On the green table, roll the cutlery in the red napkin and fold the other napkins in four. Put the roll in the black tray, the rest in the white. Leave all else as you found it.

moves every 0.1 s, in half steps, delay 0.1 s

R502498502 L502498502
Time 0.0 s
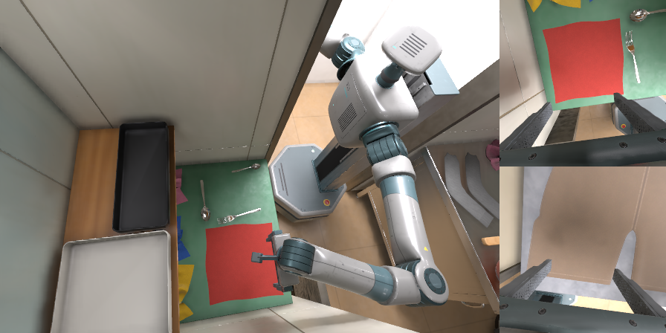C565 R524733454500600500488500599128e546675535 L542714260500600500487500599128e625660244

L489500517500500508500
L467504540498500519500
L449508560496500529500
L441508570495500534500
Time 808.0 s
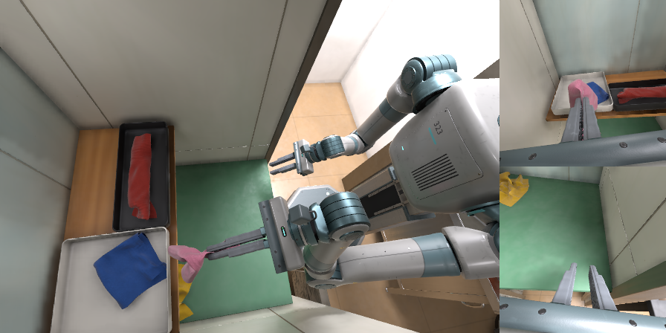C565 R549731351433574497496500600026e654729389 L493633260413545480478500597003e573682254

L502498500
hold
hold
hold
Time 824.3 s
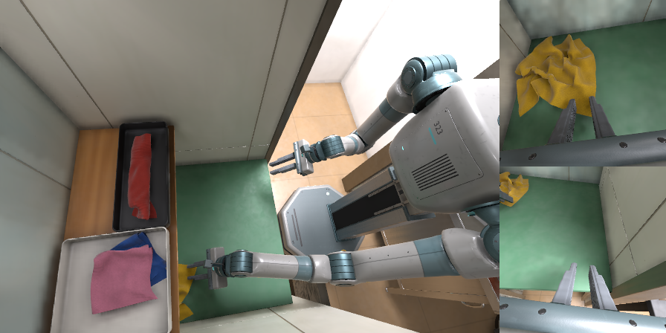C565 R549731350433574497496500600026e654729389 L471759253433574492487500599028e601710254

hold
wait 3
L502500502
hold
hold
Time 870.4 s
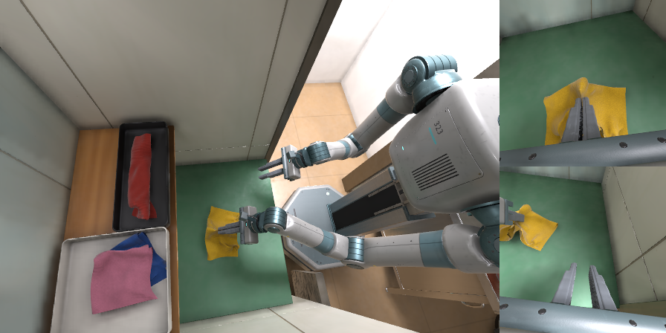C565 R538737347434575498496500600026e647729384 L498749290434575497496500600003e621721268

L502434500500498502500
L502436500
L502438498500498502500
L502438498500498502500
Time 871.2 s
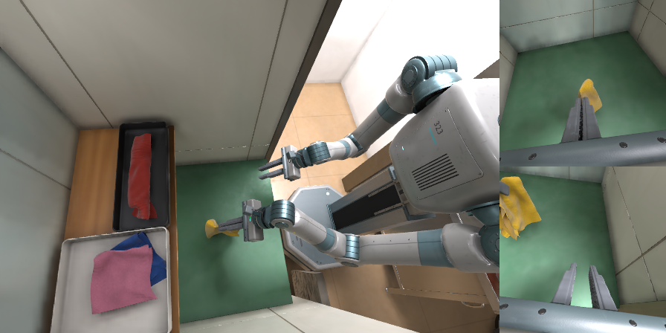C565 R538737347434575498496500600026e647729384 L498726289433574497495500600003e614718269

L502442498500496502500
L504460497
hold
L502494500
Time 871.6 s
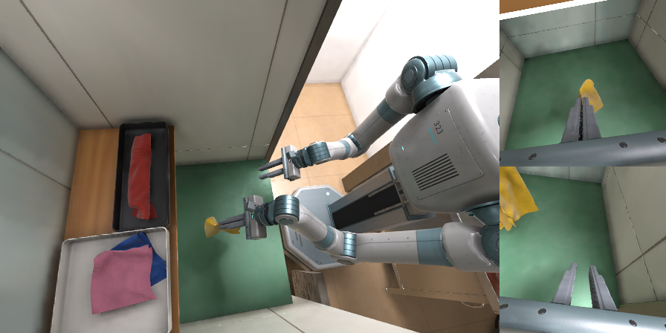C565 R538737347434575498496500600026e647729384 L498716289432573495493500600003e610716271

hold
hold
hold
hold
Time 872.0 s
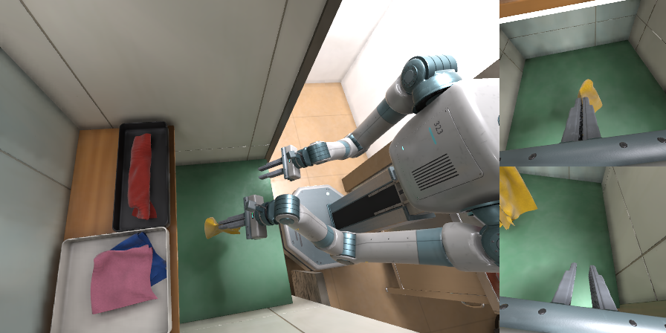C565 R538737347434575498496500600026e647729384 L498716289432573495493500600003e610716271

hold
hold
hold
hold
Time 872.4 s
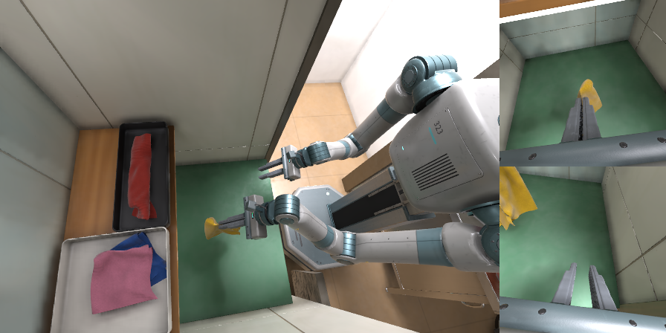C565 R538737347434575498496500600026e647729384 L498716289432573495493500600003e610716271

hold
hold
hold
hold
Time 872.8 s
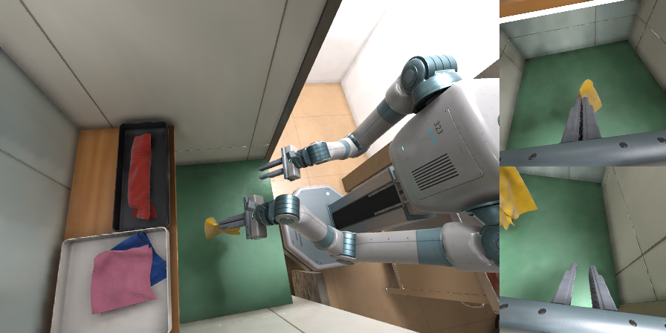C565 R538737347434575498496500600026e647729384 L498716289432573495493500600003e610716271

hold
hold
L500464492499498506500
L499430484498496511500e479488488
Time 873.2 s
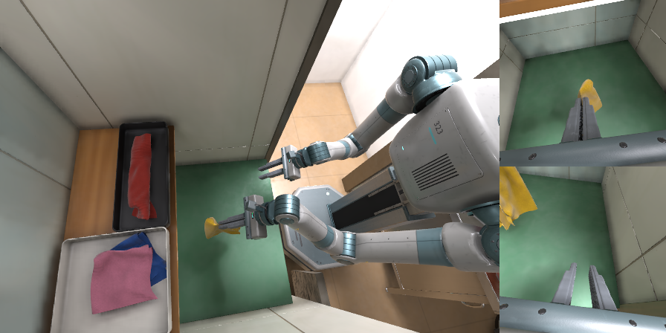C565 R538737347434575498496500600026e647729384 L498716289432573495493500600003e610716271

L499404478499496513500e469482488
L499402476499494513500e465480491
L497402474499494515500
L497402476497494515500
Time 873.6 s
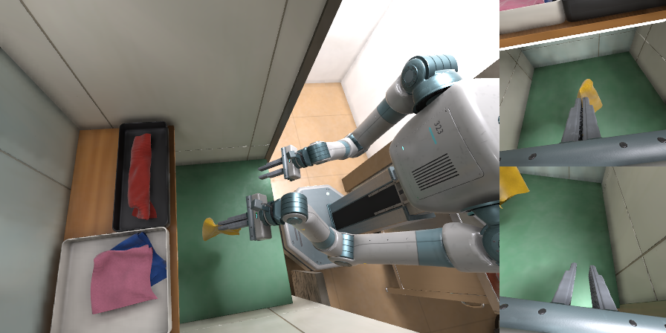C565 R538737347434575498496500600026e647729384 L498702286427568493490500600003e606714270

L497402476497494515500
L499402476497494513500
L499402476499494513500
L499400478499494515500
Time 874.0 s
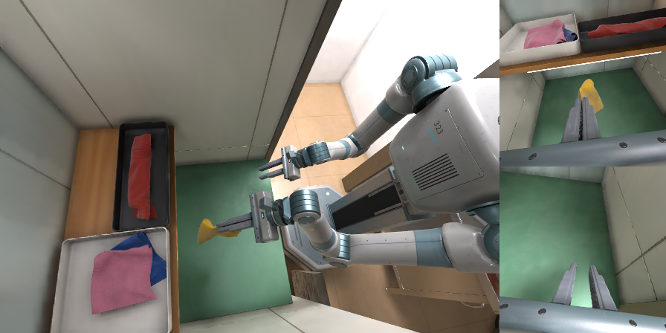C565 R538737347434575498496500600026e647729384 L497685281422561489487500599003e599709269

L497400478499494515500
L495398477497494515500
L493392477499494513500
L489388478498492511500
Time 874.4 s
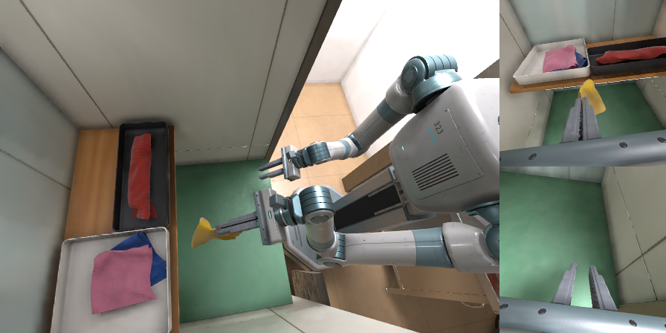C565 R538737347434575498496500600026e647729384 L496667277417554486483500599003e591703269

L487384478498490509500e430430496
L485382479496490509500
L485378479498490511500
L481384479498490509500
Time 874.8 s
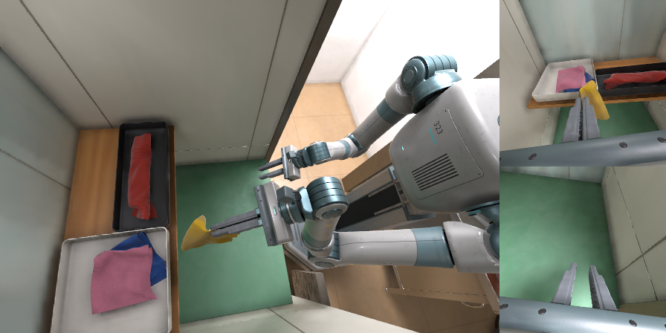C565 R538737347434575498496500600026e647729384 L494646273415549481478500598003e579691268

L457418480500492502500
L429456482501494494500
L408484483504494489500
L402492482505494487500
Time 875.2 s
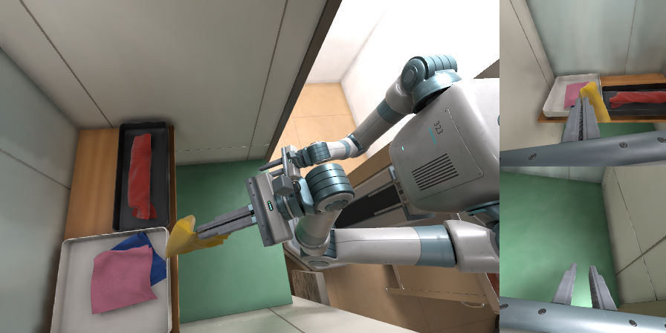C565 R538737347434575498496500600026e647729384 L486631270415548476473500596003e569677269

L402494482505494487500
L404494481503496487500
L406494483504496489500
L411496484504496489500
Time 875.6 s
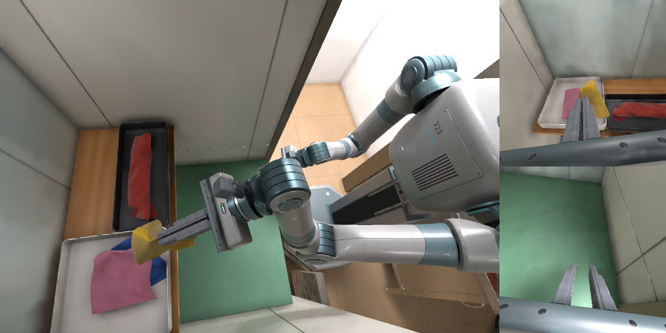C565 R538737347434575498496500600026e647729384 L467630266421556474469500595003e562664270

L415500485504496491500
L421504486505496493500
L426508487503496493500
L432510486503496495500
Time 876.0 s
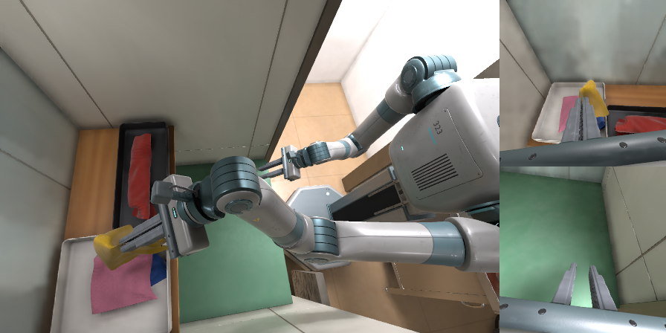C565 R538737347434575498496500600026e647729384 L451630264426562474467500594003e557650270

L438514487503496495500
L445518489503498495500
L457524491503498495500
L470530492503500495500
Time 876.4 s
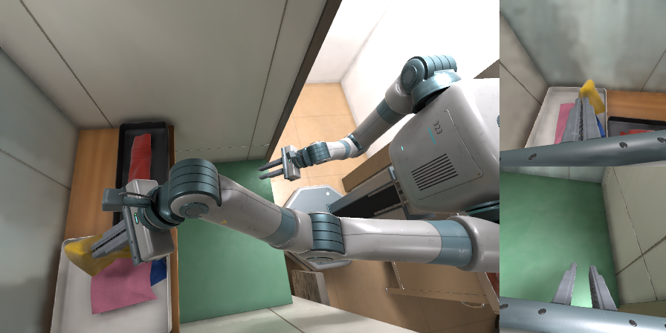C565 R538737347434575498496500600026e647729384 L439632261430566473464500593003e555637270

L485524495
hold
hold
hold
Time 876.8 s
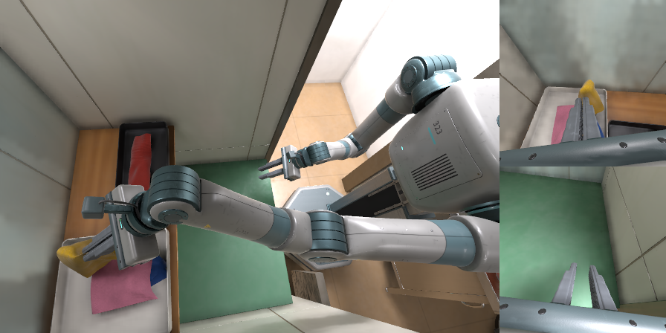C565 R538737347434575498496500600026e647729384 L435636261431568474464500593003e554633270

hold
hold
hold
hold
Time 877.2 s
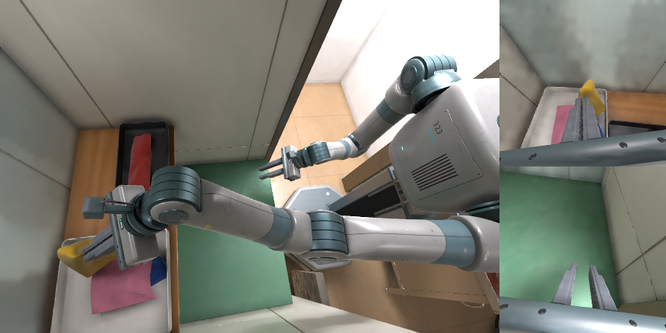C565 R538737347434575498496500600026e647729384 L435636261431568474464500593003e554634270

hold
hold
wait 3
L504506497
L505516495
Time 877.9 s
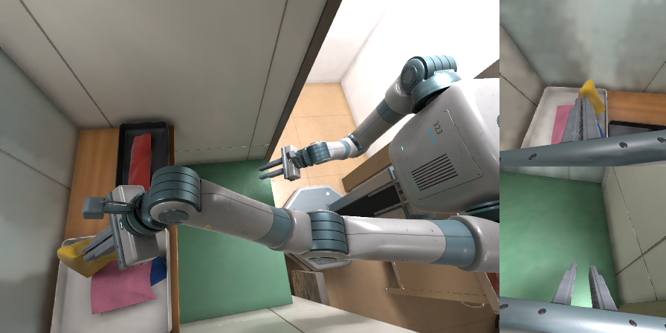C565 R538737347434575498496500600026e647729384 L435636261431568474464500593003e554634270

L507522492
L508522490
L509522486
L510522481502500502500
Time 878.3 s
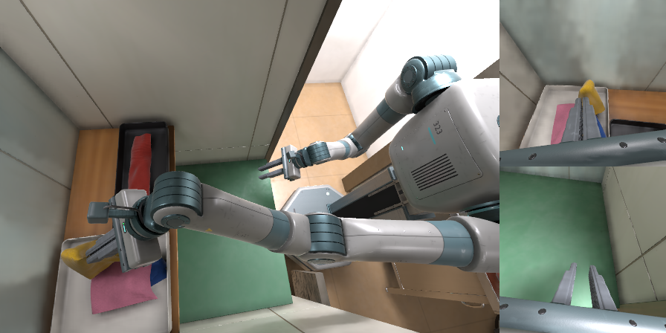C565 R538737347434575498496500600026e647729384 L435640259431568474464500593003e555637269

L512522477504500501500
L513524473507500503500
L514524470
L514526470507500503500
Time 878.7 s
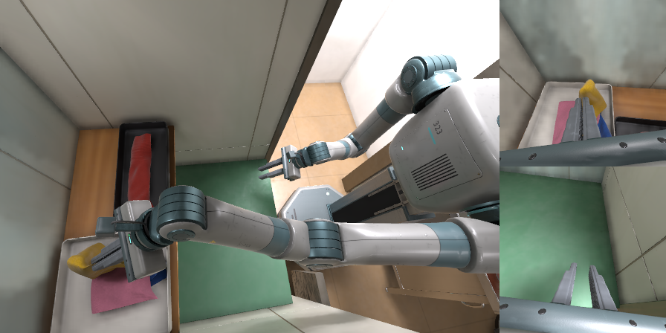C565 R538737347434575498496500600026e647729384 L436644256431568475464497593003e556643266

L515526472506500501500
L514528470506498501500
L516530468506498501500
L516534468508500500500
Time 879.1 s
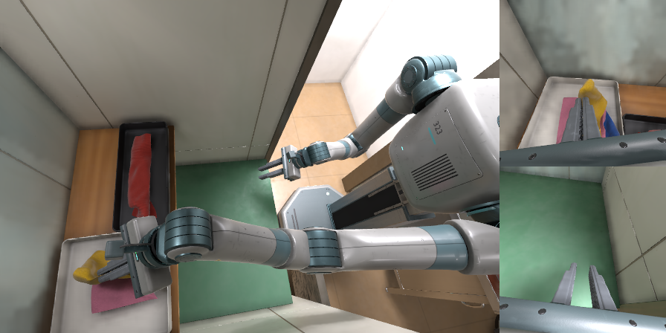C565 R538737347434575498496500600026e647729384 L438650250430568478464493593003e557650263

L516534468508500500500
L514532470506500501500
L510520479504500501500
hold
